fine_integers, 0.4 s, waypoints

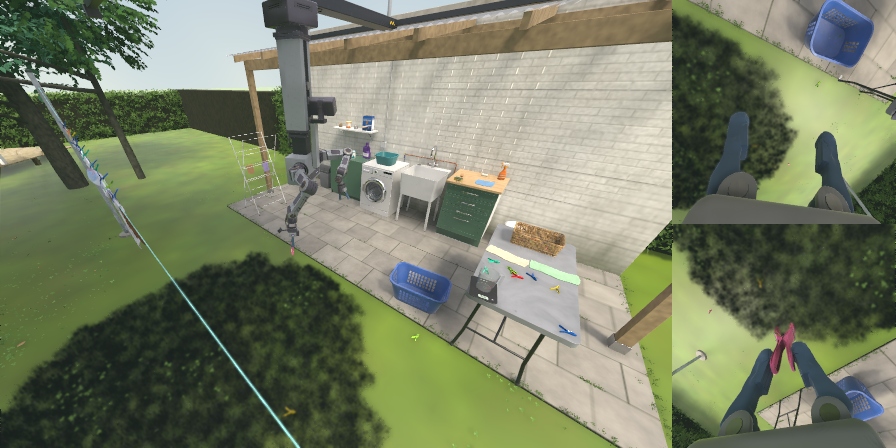R 88 -490 1084, 5 -29 -96, -49 83 -27, 17. L 292 155 1156, 29 -7 -95, 92 -27 30, 72. Base. Camera 710 -1588 2015, -23 81 -53, 96 27 -1
8807,-49049,108399,7960,-29747,4561,1666,29182,15494,115643,23150,17358,2809,7158,0,0,0

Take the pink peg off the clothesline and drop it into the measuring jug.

8770,-49085,108413,7960,-29749,4567,0,29115,15467,115637,23215,17344,2747,7158,886,-453,97
